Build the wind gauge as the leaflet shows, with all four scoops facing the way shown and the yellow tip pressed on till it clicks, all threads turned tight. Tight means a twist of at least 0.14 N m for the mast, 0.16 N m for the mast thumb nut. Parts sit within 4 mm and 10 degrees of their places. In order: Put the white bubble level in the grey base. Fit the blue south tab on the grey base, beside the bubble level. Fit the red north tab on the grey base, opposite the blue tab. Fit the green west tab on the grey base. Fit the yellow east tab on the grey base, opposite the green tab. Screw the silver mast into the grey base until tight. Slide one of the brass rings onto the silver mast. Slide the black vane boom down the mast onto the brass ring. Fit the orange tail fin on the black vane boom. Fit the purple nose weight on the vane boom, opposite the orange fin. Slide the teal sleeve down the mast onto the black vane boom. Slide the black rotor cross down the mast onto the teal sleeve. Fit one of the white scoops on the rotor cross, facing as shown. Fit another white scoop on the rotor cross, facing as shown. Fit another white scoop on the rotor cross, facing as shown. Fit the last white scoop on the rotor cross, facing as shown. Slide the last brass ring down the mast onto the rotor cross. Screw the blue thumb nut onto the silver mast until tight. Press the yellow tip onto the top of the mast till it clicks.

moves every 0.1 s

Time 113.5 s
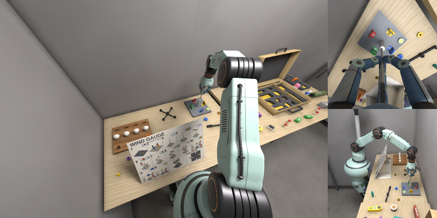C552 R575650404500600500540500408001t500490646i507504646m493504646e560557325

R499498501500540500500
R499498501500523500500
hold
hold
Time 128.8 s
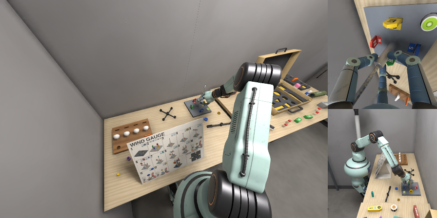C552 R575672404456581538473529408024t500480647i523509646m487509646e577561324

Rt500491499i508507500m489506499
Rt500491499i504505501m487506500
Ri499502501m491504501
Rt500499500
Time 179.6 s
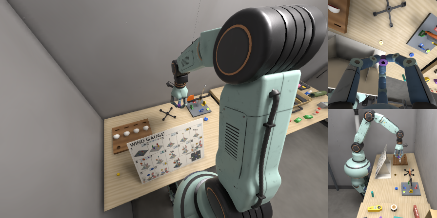C552 R525633360505600494598496518016t500487646i515509646m485508646e537523292

R550483532503537501500
R550483533503535501500
R549484533502533501500
R548486535502532501500
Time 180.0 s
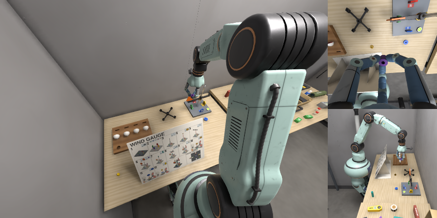C552 R547625374500600496594499465016t500487646i515509646m485508646e546526297

R548488536502530502500
R549489537502529502500
R548491538502527502500
R547496539502524501500
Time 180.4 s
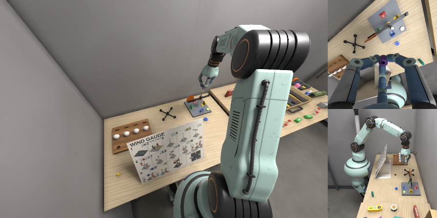C552 R568621391495600499570503429016t500487646i515509646m485508646e556534307

R547503538502522501500
R544513537502520501500
R540524534501518501500
R530536527501516501500
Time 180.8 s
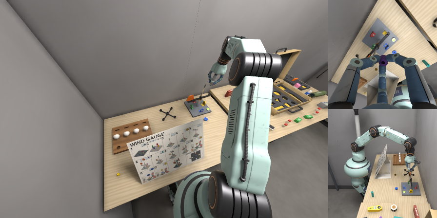C552 R585626405493600502549505413016t500487646i515509646m485508646e567551321

R521546520501514501500
R512544511501510500500
R505538505500507500500
R501527502500504500500
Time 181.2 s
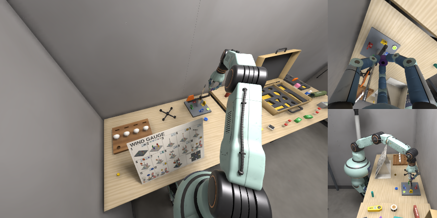C552 R592646411492600503533505406016t500487646i515509646m485508646e572565327

R500519500
R499509500501501499500
hold
hold
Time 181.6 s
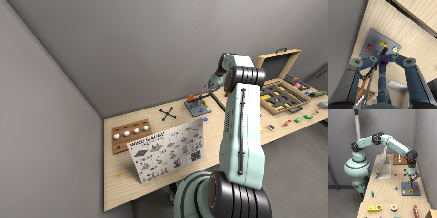C552 R592649411493600504532506405016t500487646i515509646m485508646e571567328

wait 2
R500501500
R500503500500500498500m512491493
R500505500
R500505500501500499500
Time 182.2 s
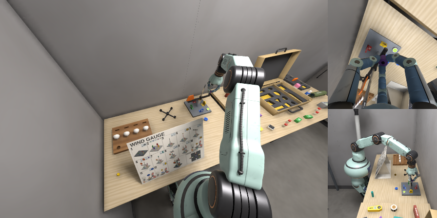C552 R591650411495600504532505405016t500486646i515509646m485508646e571567328

R501506500
R501505500
R500506500
R500505500
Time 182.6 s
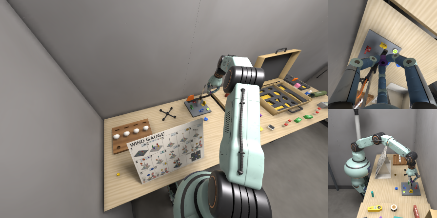C552 R592653411495600505532506405016t500486646i515509646m485508646e571567328

R500505500
R501505500
R501505500
R500505501
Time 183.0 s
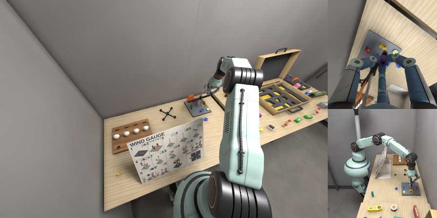C552 R592655411495600505532506405016t500486646i515509646m485508646e571568329

R500505500
R500505500
R500505500
R500505500
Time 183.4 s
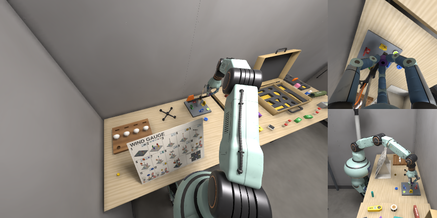C552 R592658411495600505532506405016t500486646i515509646m485508646e571569329

R500504500
Ri488492493m513493493
hold
hold
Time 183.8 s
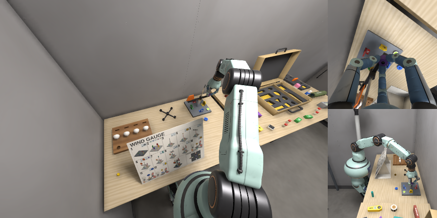C552 R592659411495600505532506405016t500486646i515509646m485508646e571570329

Rt500509496i490493495m510494495
Rt500503498i496498498m504497498
Rt500499500i501501500m499500500
Rt500497500i502502500m497501500
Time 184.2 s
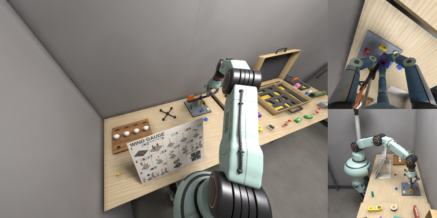C552 R592659411495600505532506405018t500486647i516509646m485509646e571570329

Rt500496500i504502500m496502500
Rt500487500i509505500m491506500
Rt500489500i508504500m494504500
Rt500493500i503502500
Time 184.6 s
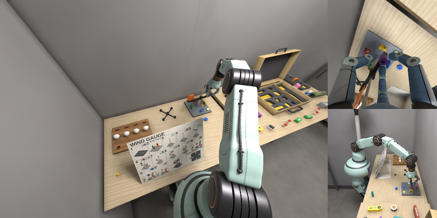C552 R592659411495600505532506405037t500474647i523514646m477513646e571570329

hold
hold
R500499500
R501490500
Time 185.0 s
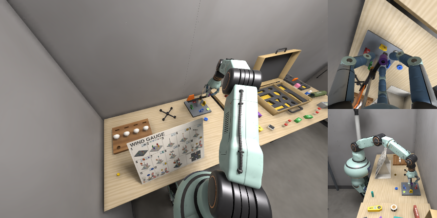C552 R592659411495600505532506405038t500473647i523514646m477513646e571569329

R502480498500499500500
R505476490
R509477481
R515483468499502500500
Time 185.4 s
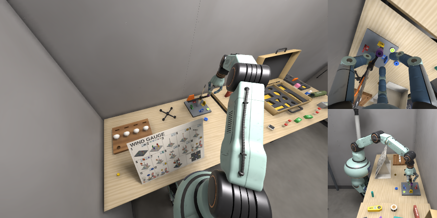C552 R594651408495600505533506406038t500473647i523514646m477513646e572561325

R520491455499503499500
R521498448499502499500
R522503446499502500500
R520506450499503500500
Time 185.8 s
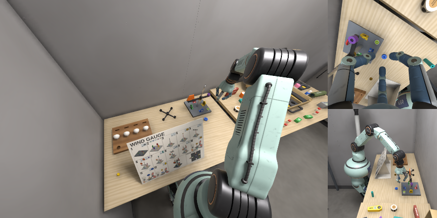C552 R604648386496600505529506404038t500473647i523514646m477513646e574545314

R519508453
R519509452498502500500
R520510448498504500500
R521511446498505499500
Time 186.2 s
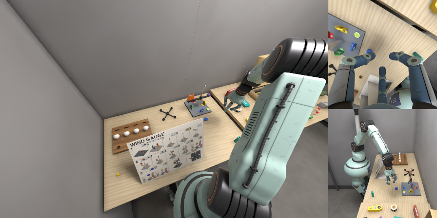C552 R612652364496600504524504403038t500473647i523514646m477513646e578537304

R522512446498504499500
R522514448499505499500
R521516449499506499500
R520520452498505499500
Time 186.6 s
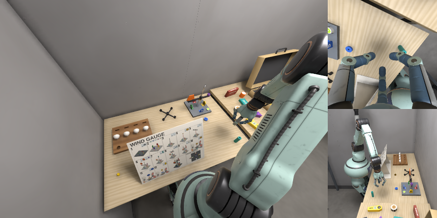C552 R622658341498600503517503401038t500473647i523514646m477513646e583533296

R519524456498505499500
R515527466498504498500
R510526478498502498500
R505522489
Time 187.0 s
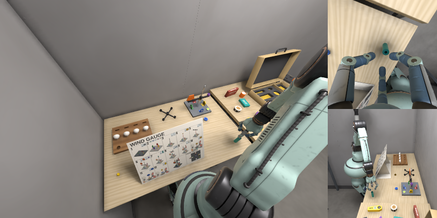C552 R629670326500600500511500401038t500473647i523514646m477514646e590536295

R502516496
R500509500
hold
R500500500
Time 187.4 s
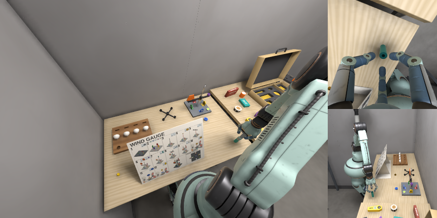C552 R629674325500600500511500401038t500473647i523514646m477513646e593538296

hold
hold
hold
R502508500
R503516499
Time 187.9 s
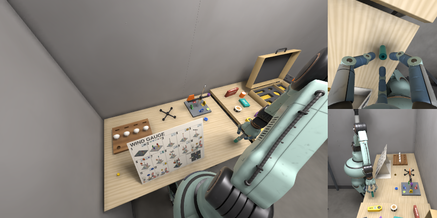C552 R630676324500600500511500401038t500473647i523514646m477513646e593539297

R503518499
R501514500
R500507500
hold
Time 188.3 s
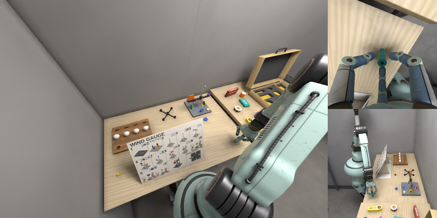C552 R630681324500600500511500401038t500473647i523514646m477513646e596543299

hold
hold
Rt500505500i497498501m504498501
hold
Rt500505500i496497500m504498500
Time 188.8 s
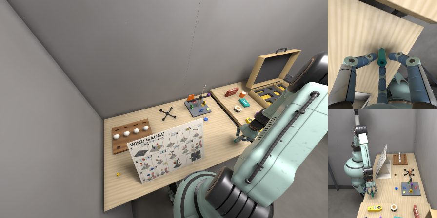C552 R630681324500600500511500401032t500477647i521512647m479512647e596543299

Rt500505500i495497500m506497500
Rt500505500i495497500m505497500
Rt500505500i495497500m505497500
Rt500505500i495497500m506497500
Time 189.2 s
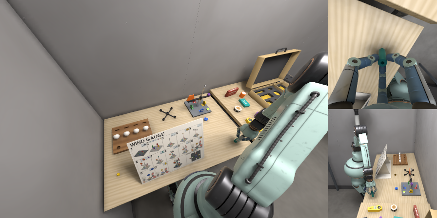C552 R630681324500600500511500401021t500482647i516509647m484509647e596543299

Rt500501500i495497500m502499500
Rt500504498i495497497m505496497
Rt500509495i489494493m512493493
Rt500514493i484491490m517490489
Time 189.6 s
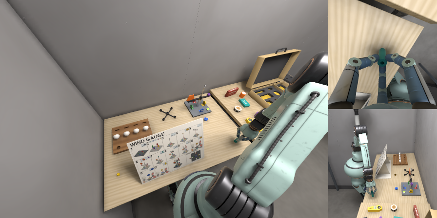C552 R630681324500600500511500401018t500483647i514508647m485508647e596543299

Rm517490489
Rm516490490
Ri484492491m515490491
hold
hold
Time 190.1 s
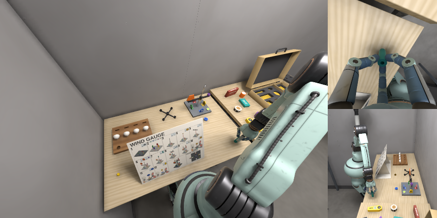C552 R630681324500600500511500401016t500484646i514507646m487508646e596543299

R499489501
R497476504501499501500
R492464512501497501500
R486457521501495501500
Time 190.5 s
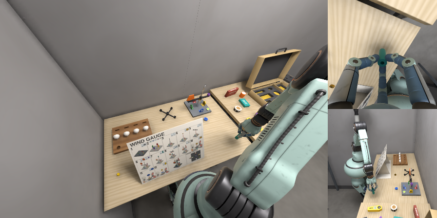C552 R628669328499600501514501401016t500484646i514507646m487508646e591537296

R480454529501492502500
R477455534501490502500
R475457537501488501500
R474458538500488501500
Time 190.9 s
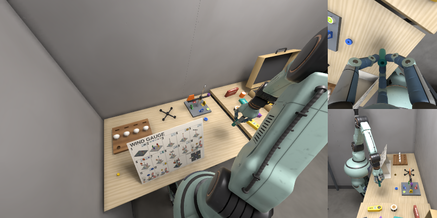C552 R617650343498600502530503405016t500484646i514507646m487508646e579529293

R474459537500488501500
R474458538500487501500
R474458539500487501500i483493491m514489492
R474459539500488500500
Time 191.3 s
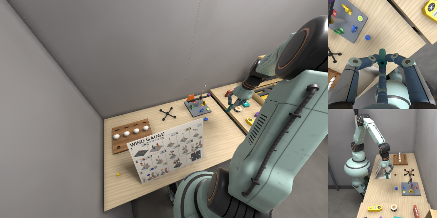C552 R605631360497600501548503412016t500484646i514508646m486508646e570526293

R474460539500489499500
R474460539500489499500
R474461541500489499500
R474462543500489499500
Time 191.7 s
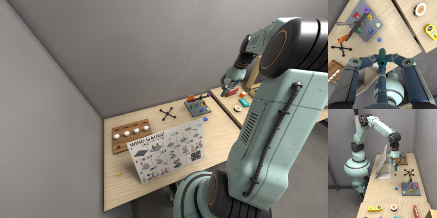C552 R595615375499600500560501420016t500484646i513508646m486508647e565528298

R473464543500490499500
R471469543500491499500
R471479543500492499500
R473490541500493500500i485491491m516490490
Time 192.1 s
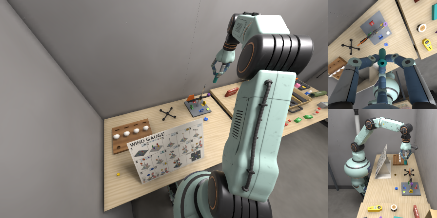C552 R581601395501600500572499431016t500484646i513508646m486508647e562537309

R478504534500494501500
R484516525500496501500
R491519514501498500500
R497516505
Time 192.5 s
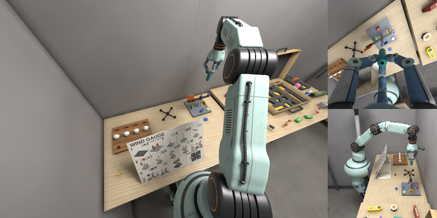C552 R575606404501600500576499435016t500484646i514507646m486508646e560548319

R500509501
hold
hold
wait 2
R500501499
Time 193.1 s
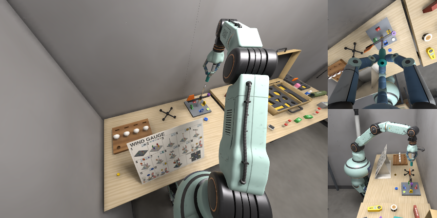C552 R575608405500600500576500435016t500484646i514507646m486508646e560548319

R500504499500500501500
R500505499
R500506500
R500506500
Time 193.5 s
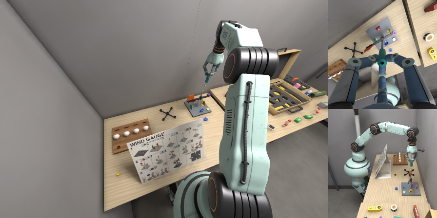C552 R575610404499600500576500435016t500484646i514507646m486508646e560548319

R500506500t500513493i484492491m515490491
R500505500
R500506500
R500506500
